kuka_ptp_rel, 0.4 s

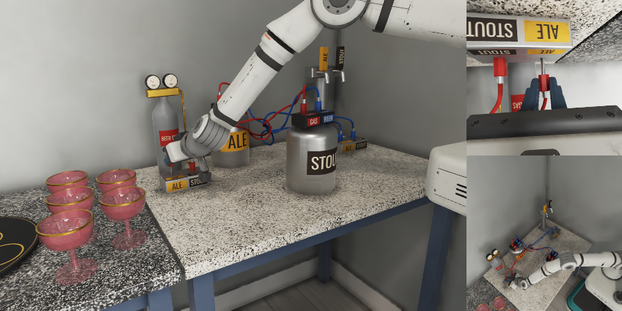R joints -52 69 71 62 -31 -40, 642 584 86, 81 30 -50, -34 94 1, 15. Torso joints 550. Camera -240 733 375, 89 -34 -31, -37 -93 -4

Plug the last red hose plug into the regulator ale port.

PTP_REL {A1 -0.01, A2 0.14, A3 -0.01, A4 -0.17, A5 -0.07, A6 0.21}
GRIP(0.0)
